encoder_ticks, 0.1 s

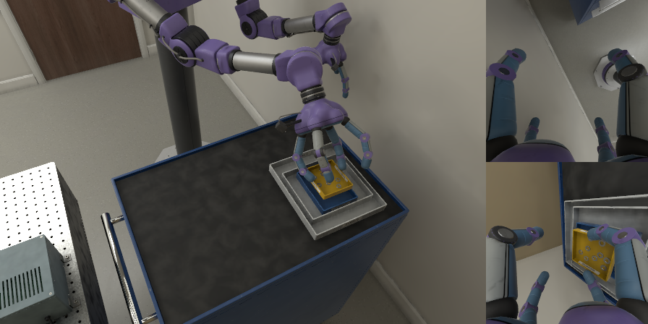R joints 59 -9 49 -8 -75 -83, 946 -237 1068, 70 -30 -64, -14 83 -54, 120, tips 0 -73 179, 67 -2 179, -1 67 179, -72 0 179. L joints 27 0 92 106 164 -164, 604 258 891, 0 0 -100, 0 -100 0, 195, tips 0 110 179, 110 0 179, 0 -110 179, -110 0 179. Camera 1148 -818 1756, -43 48 -76, 73 68 2
2714,1948,2601,1952,1195,1107,120,0,-73,179,67,-2,179,-1,67,179,-72,0,179,2352,2048,3090,3252,3912,180,195,0,110,179,110,0,179,0,-110,179,-110,0,179

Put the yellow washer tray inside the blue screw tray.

2714,1951,2578,1947,1217,1110,105,0,-73,179,57,6,178,6,57,177,-73,0,179,2352,2048,3090,3252,3912,180,195,0,110,179,110,0,179,0,-110,179,-110,0,179
